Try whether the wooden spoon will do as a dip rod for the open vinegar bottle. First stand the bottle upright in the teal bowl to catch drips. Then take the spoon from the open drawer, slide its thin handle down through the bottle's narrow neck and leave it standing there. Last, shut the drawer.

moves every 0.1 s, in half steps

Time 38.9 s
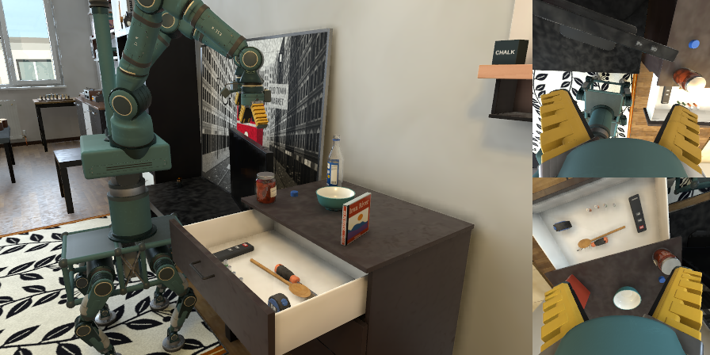C517 R490545541500600500455500589087e420449549 L476541657500600500545500411087e400457672

hold
R506500509498494499500
R514502523494484500500
R524504537487474499500
R531504546485468500500
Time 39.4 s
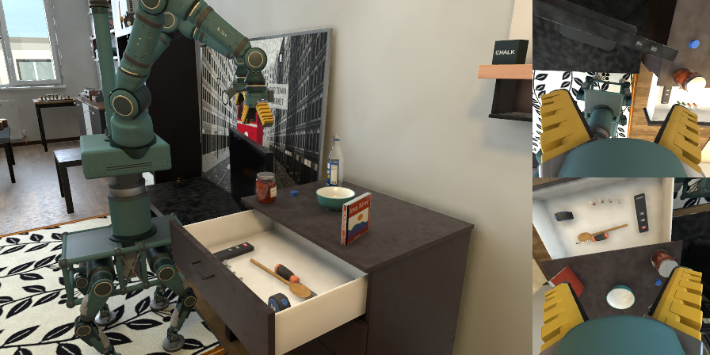C517 R493545546501600495445504584087e422450550 L476541657500600500545500411087e400457672

R534504549485466498500
R532504550485466498500
R532504551483464498500
R532504551483464498500
R534504549485466498500
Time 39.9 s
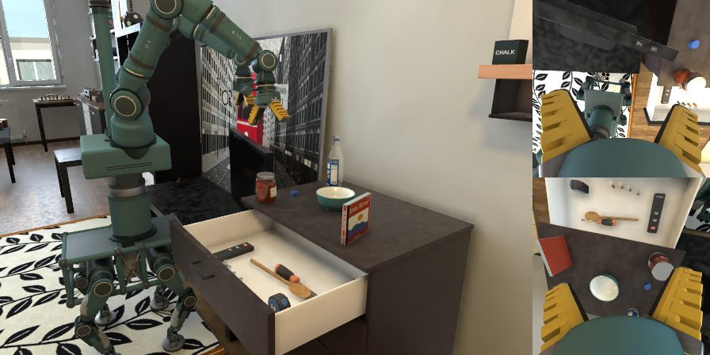C517 R502546559506598481422516560087e430452555 L476541657500600500545500411087e400457672

R534504551485464498500
R534504551485464498500
R532504551485466498500
R532504550485466498500
R534504549483464498500
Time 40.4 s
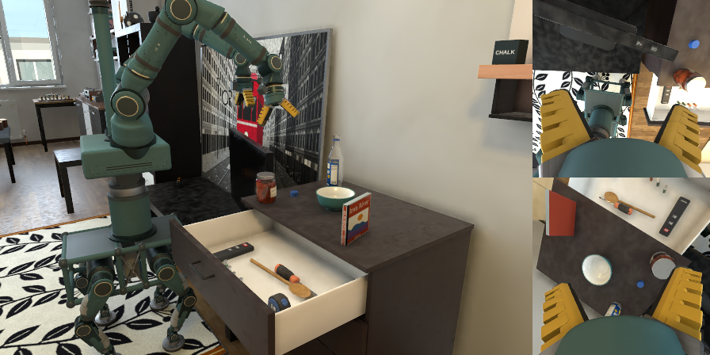C517 R512547574516594470406524525087e437455562 L476541657500600500545500411087e400457672

R532504550483464498500
R532504550485466498500
R532504550485466498500
R534506549485464498500
R534506551485464498500
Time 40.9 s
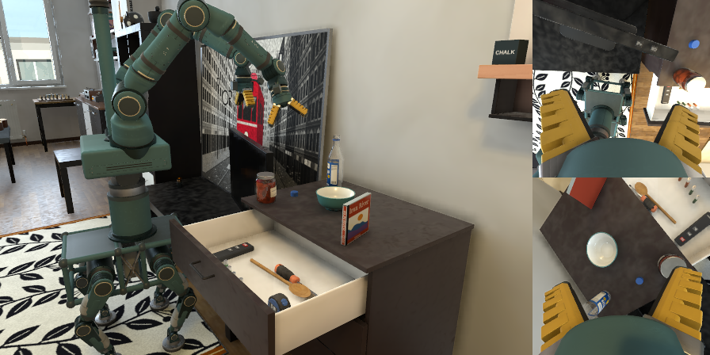C517 R521549588529589464404527489087e444459570 L476541657500600500545500411087e400457672

R532504551485466498500
R532502551485466498500
R532504551485464498500
R534504549485464498500
R534504549485464498500
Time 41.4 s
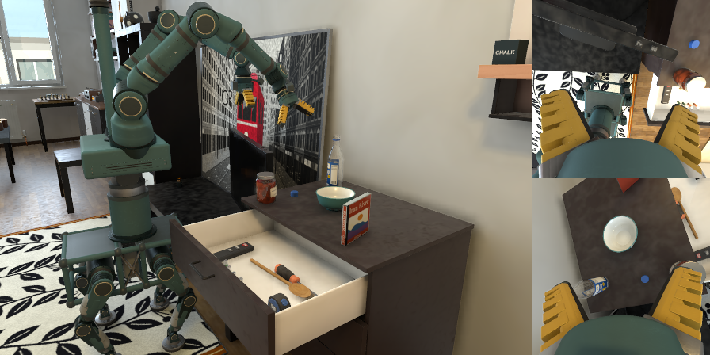C517 R530549601542583463414524455087e450464578 L476541657500600500545500411087e400457672

R532504550485466498500
R532504550485466498500
R532504551485466498500
R534504551485464498500
R534504551485464498500
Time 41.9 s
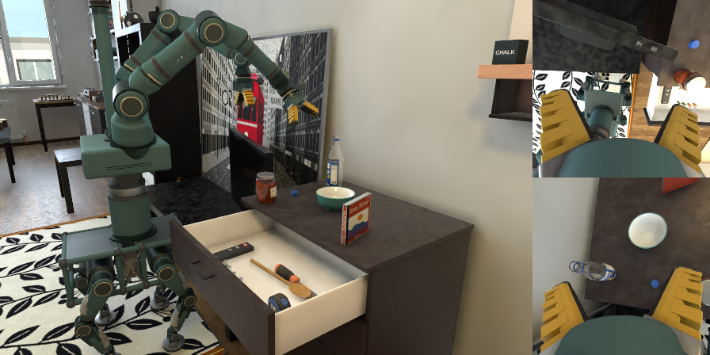C517 R539551615555577468434516426087e454470586 L476541657500600500545500411087e400457672

R532504550485466498500
R532504550485466498500e515524519
R532504550485464498500
R531504546485466498500
R528504544487470497500
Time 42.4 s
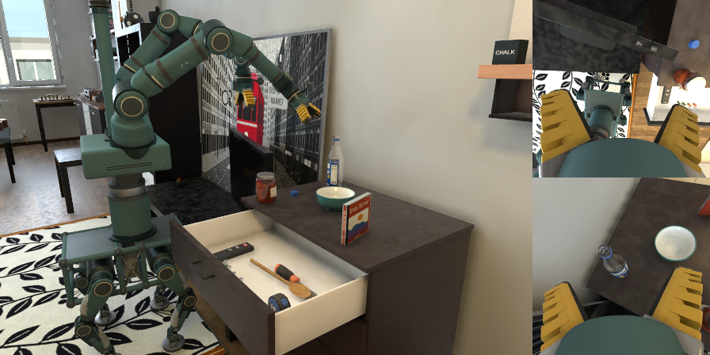C517 R548552628565572476461505408087e458476592 L476541657500600500545500411087e400457672

R524504537489474499500
R517502526491480498500
R510500514496488499500
R504500507
hold
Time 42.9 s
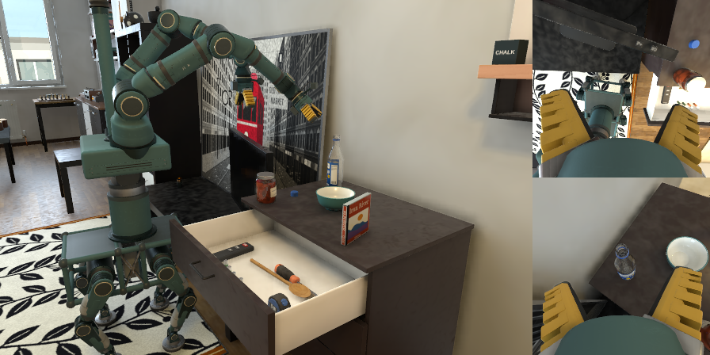C517 R551552634568571481473500404087e460479595 L476541657500600500545500411087e400457672

hold
R501502498500500500471
R515518494
R532538489
R546552486
R549554483
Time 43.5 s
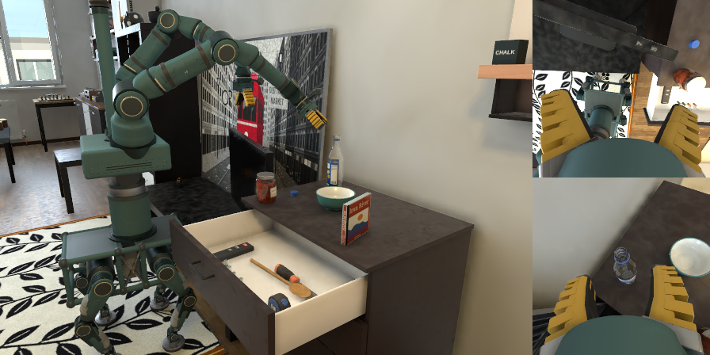C517 R557559632568571481473500404060e463487596 L476541657500600500545500411087e400457672

R547552483
R545550484
R538542488
R530534490
R525526493
